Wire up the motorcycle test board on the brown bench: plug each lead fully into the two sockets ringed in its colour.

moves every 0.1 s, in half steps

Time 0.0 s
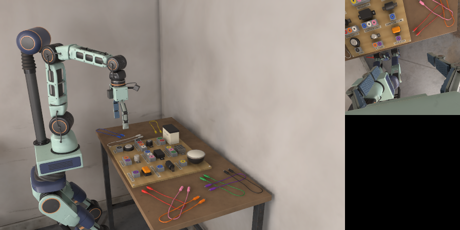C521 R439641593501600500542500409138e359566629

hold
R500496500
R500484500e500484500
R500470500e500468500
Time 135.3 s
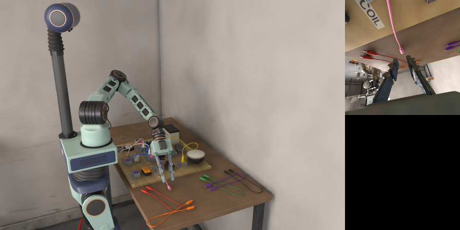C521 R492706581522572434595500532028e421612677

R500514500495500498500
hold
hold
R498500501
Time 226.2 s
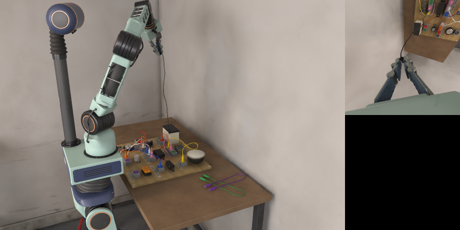C521 R478571673521579558435555448010e457545549

R410498561493498494500e468476566
R411500563495498493500e462478568
R411500563495498491500e457482571
R419502557495498493500e446482566
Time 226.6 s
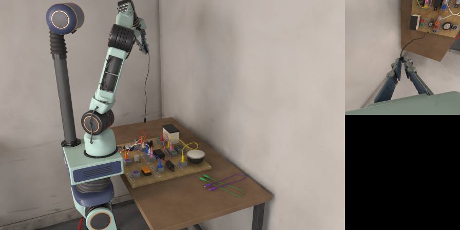C521 R459571687524581554439556444010e449541565

R430502551496498495500
R438500544496498495500
R445498541496498495500
R450498537499498496500
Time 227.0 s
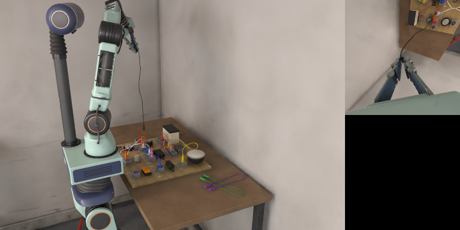C521 R445571696527582551442556441010e437538577

R453498533499498496500
R449498535496498495500
R442500544495496493500
R434504551495496491500
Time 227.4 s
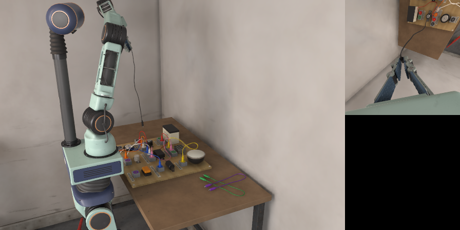C521 R434570705529582549445556439010e439542591

R428504552495498491500
R419506555492496490500
R419520557490496487500
R421538556487494484500
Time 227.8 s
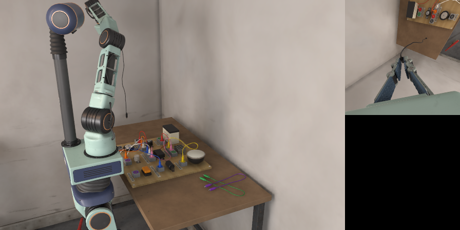C521 R420572715533583545449556434010e430551615

R438560544485494482500
R459580527483494483500
R481594516480492486500
R493602509476492488500
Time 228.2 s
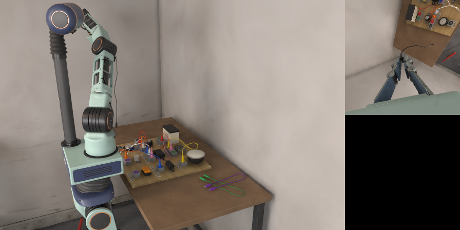C521 R408589724543584534460551424010e419562628

R497606508474492489500
R495608508475490490500
R498608494475490490500
R501604476477490490500
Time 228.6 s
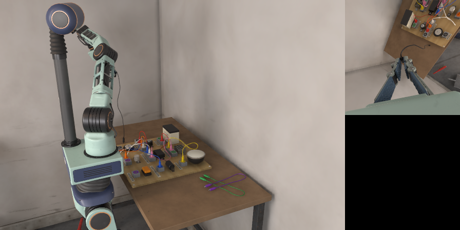C521 R408613725548585521469538413010e418570636

R505596457479490491500
R509590441480490493500
R511584434482490492500
R510584432482490492500
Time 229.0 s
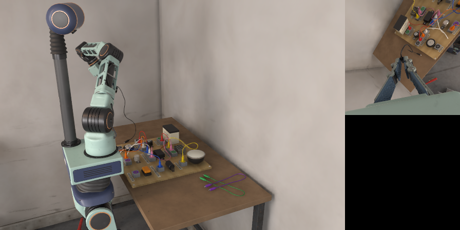C521 R409633713554583513479528406010e425569635

R508584432483490494500
R509586430483490494500
R508560450487492494500
R504528477
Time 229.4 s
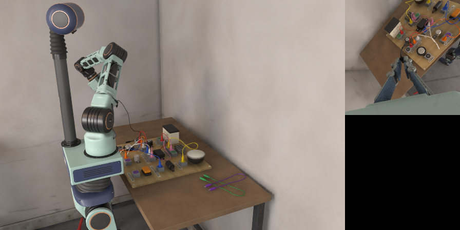C521 R411650699558581508488518402010e430569634

hold
hold
hold
hold
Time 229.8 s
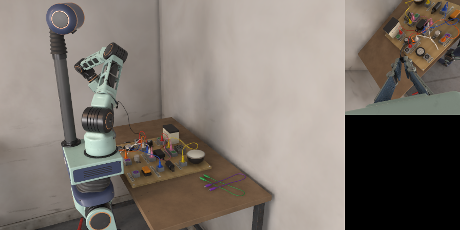C521 R411651699557582507488517402010e430569634

R504536471495496498500
R507572441489490494500
R512586431488486492500
R510584432486486492500
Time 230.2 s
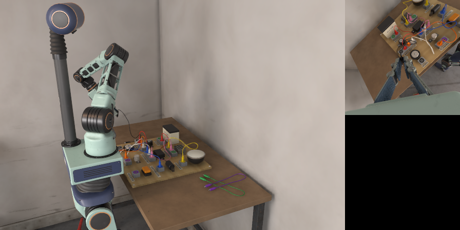C521 R413664689560579506495512401010e432570635

R509586434486488492500
R507588441487486494500
R506594448489484494500
R506590461493484492500
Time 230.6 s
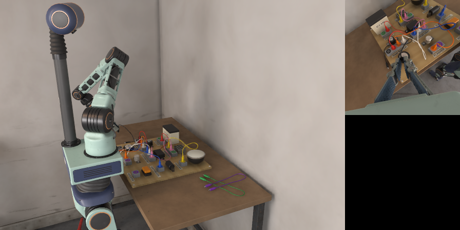C521 R414683676564576506506502400010e431576639

R502580478496486491500e480554536
R499562492498488490500
R499544496499492492500
R498526501500494496500
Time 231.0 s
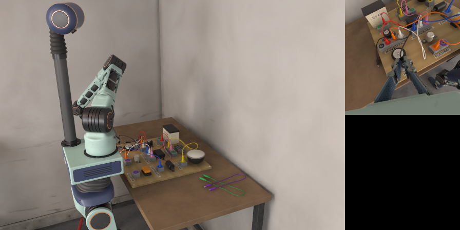C521 R415698673569571510515499401010e425586646

hold
R500502500
R500500500
hold
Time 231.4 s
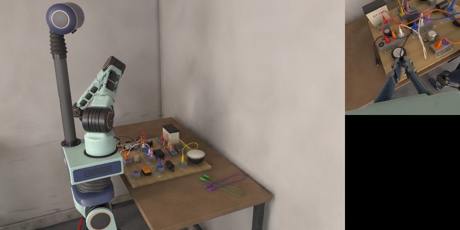C521 R415699673570571511516500401010e425587646

hold
hold
R500500500502500499500
R498504501501500497500
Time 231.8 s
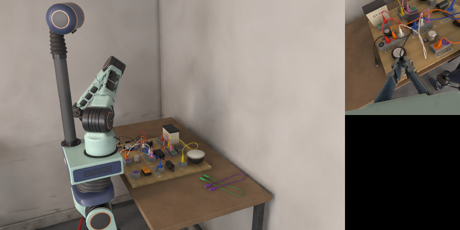C521 R415699673570571512516500401010e425587646

R497508499500500494500
R497508499500500496500
R500508500
R502510499
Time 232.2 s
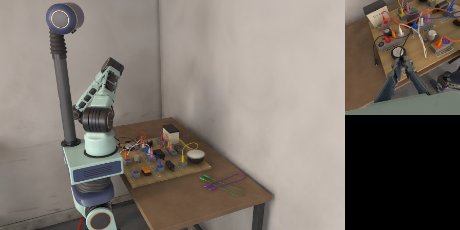C521 R414701673572569512516500401010e423589648

R500512500
R500516500
R500520500
R500520500
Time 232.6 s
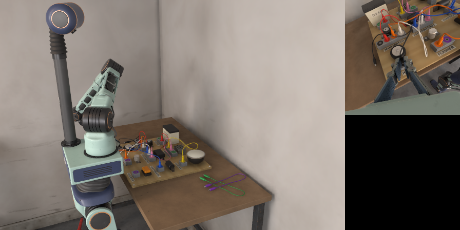C521 R414703673572568512516500401010e422591648

R500522500
hold
R500514500
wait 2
R500506500
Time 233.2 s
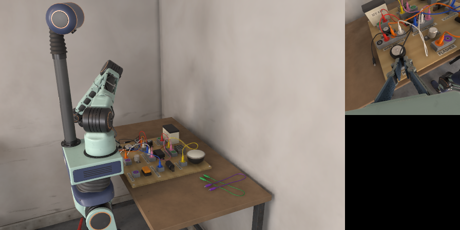C521 R414704673573568512516500401010e421593649

R500498500
R500496500
hold
hold
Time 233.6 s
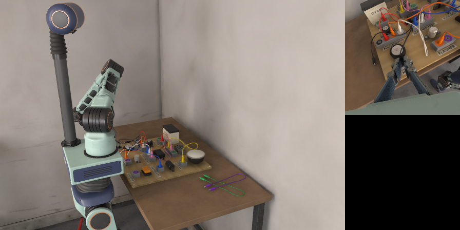C521 R414704673571569512516500401010e422592648

R500498500500500500511
hold
R497498499
hold
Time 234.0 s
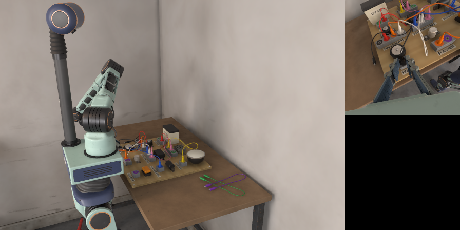C521 R414704673571569512516500401022e422591648

R497498499
R496494500
R491476499
R484450498
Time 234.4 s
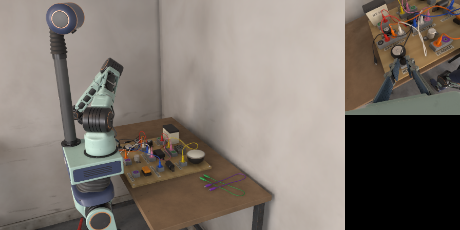C521 R413700673571569512516500401022e422590648

R484430498500500504500
R489422498498498511500
R495430504496498523506e558436456
R503450514493498533500e581448454
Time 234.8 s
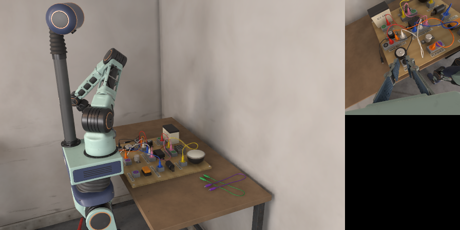C521 R410684673561578512518500402024e428577640

R512470525491496538500
R517486532491496538500
R519494538493496537500
R519496542493496537500
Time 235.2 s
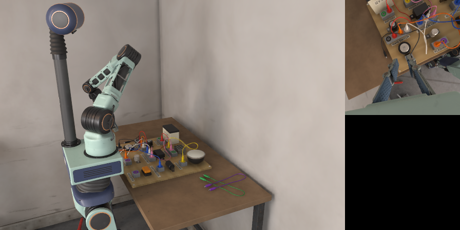C521 R414681680537593508521500402028e447571631

R519498544491496538500
R521498543491496538500
R521498543491494538500
R521498543491494538500
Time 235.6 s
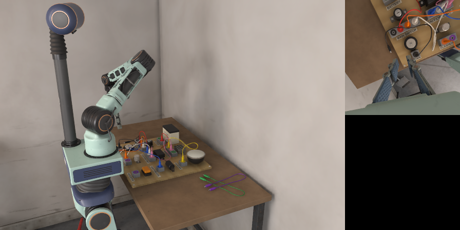C521 R419680690509600502525500403028e464577627

R521500543491496538500
R521500543491496538500
R521510543491496538500
R521524543490496536500
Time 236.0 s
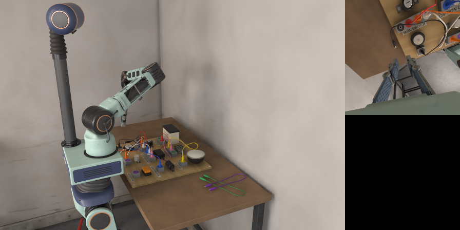C521 R423682699480598494528500404028e476592627

R518542540489496537500
R516558537489496537500
R516570530490496536500
R513574523490496536500
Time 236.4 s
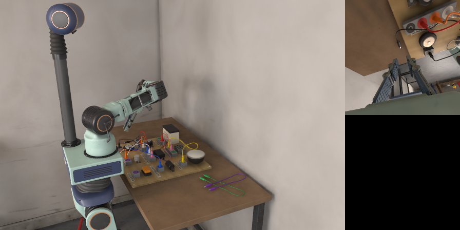C521 R427695707454588485531500405028e479614632

R510568515490496534500
R505558509490496530500
R503540503493498522500
R503526501496498512500
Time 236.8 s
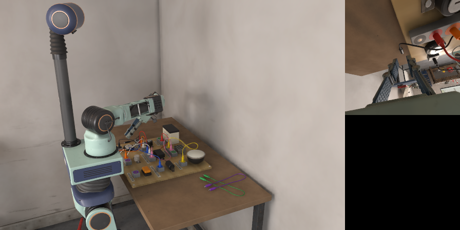C521 R428706708437575478533500406028e473633637

R502514499
R500506500500500500500
hold
hold
hold
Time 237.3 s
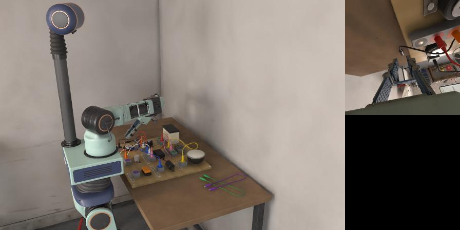C521 R428707708437574478534500406028e472636638

R501506502499500503494
R501514502
R499522503497502503500
R501524502
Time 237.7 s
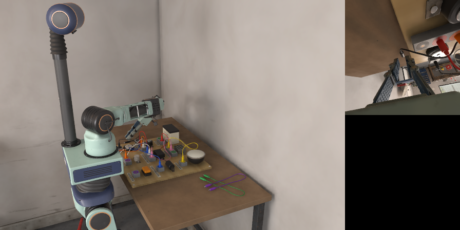C521 R428710708435573477533500406022e470638639

R500524500499500503500
R500520500
R498512501
R500508500
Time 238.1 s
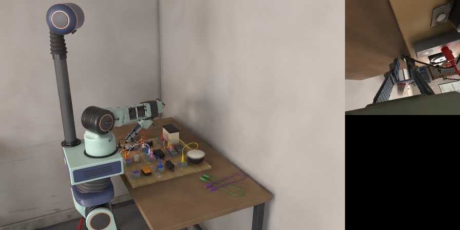C521 R428714708434572477533500406022e468641640

hold
hold
R500502500500500500490
R500502500500500500490
